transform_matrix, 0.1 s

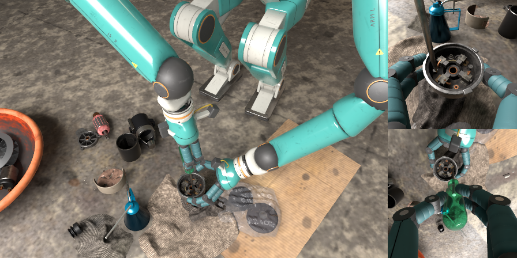R 523 87 272, -2 4 -100, 52 85 3, 13, tips 0 -15 145, 12 12 145, -12 18 146. L 504 81 81, 53 -68 -50, -79 -61 -1, 72, tips 0 46 145, 12 -43 146, -12 -43 146. Camera 828 325 846, -51 -36 -78, -54 84 -4
right matrix: -0.854 0.520 -0.019 0.523 0.519 0.853 0.044 0.087 0.040 0.028 -0.999 0.272; gripper: 0.013; thumb: 0.000 -0.015 0.145; index: 0.012 0.012 0.145; middle: -0.012 0.018 0.146
left matrix: 0.296 -0.795 0.530 0.504 -0.408 -0.607 -0.682 0.081 0.863 -0.015 -0.504 0.081; gripper: 0.072; thumb: 0.000 0.046 0.145; index: 0.012 -0.043 0.146; middle: -0.012 -0.043 0.146

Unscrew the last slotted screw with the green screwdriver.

right matrix: -0.530 0.847 -0.031 0.526 0.845 0.531 0.056 0.085 0.064 0.004 -0.998 0.272; gripper: 0.000; thumb: 0.000 0.013 0.129; index: 0.012 -0.007 0.136; middle: -0.012 -0.008 0.134
left matrix: 0.313 -0.756 0.575 0.505 -0.390 -0.654 -0.648 0.080 0.866 -0.022 -0.499 0.082; gripper: 0.058; thumb: 0.000 0.012 0.138; index: 0.012 -0.014 0.142; middle: -0.012 -0.015 0.141
